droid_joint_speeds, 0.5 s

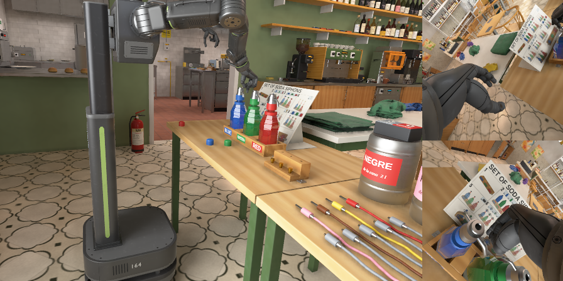R joints 103 39 -123 106 52 -47 78, 563 -134 984, 0 0 -100, 99 17 0, 0, tips 17 37 67, 15 40 104, 5 36 62, -9 34 56, -19 32 50. L joints 124 66 -110 99 102 -62 6, 543 300 1204, 0 -1 -100, -90 44 0, 44, tips 13 -11 104, 20 -68 106, 6 -67 105, -9 -34 56, -18 -33 50. Torso joints 791. Base. Camera -159 -1330 1123, 40 88 -28, 92 -40 5

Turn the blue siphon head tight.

[0.01, 0.12, 0.00, 0.21, -0.12, -0.09, 0.10, 1.00, 0.000, 0.000, 0.000, 0.000, 0.000, 0.000, 0.000, 0.000, 0.000, 0.000, 0.000, 0.000, 0.000, 0.000, 0.000, 0.00, 0.00, 0.00, 0.00, 0.00, 0.00, 0.00, 0.45, 0.000, 0.000, 0.000, 0.000, 0.000, 0.000, 0.000, 0.000, 0.000, 0.000, 0.000, 0.000, 0.000, 0.000, 0.000, 0.000, 0.000, 0.000, 0.000]
